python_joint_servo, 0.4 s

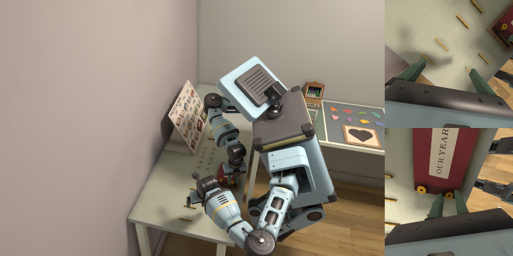R joints 120 -2 -107 121 -97 74 -164, 260 50 45, 1 0 -100, -95 -31 -1, 27. L joints 93 74 -68 131 -92 73 -12, 407 259 113, 14 -32 -94, -92 -38 -1, 106. Torso joints 401. Base. Camera 333 1130 1222, 10 -78 -61, -99 -13 0
right.servo_j([2.094, -0.030, -1.862, 2.117, -1.691, 1.297, -2.871])
right.gripper.move(0.027)
left.servo_j([1.628, 1.285, -1.194, 2.282, -1.608, 1.271, -0.216])
left.gripper.move(0.106)
torso.move(0.401)
base.move(0.000, 0.000, 0.000)

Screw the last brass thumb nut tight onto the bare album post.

right.servo_j([2.081, -0.024, -1.855, 2.116, -1.698, 1.308, -2.330])
right.gripper.move(0.012)
left.servo_j([1.631, 1.285, -1.192, 2.283, -1.605, 1.274, -0.215])
torso.move(0.400)
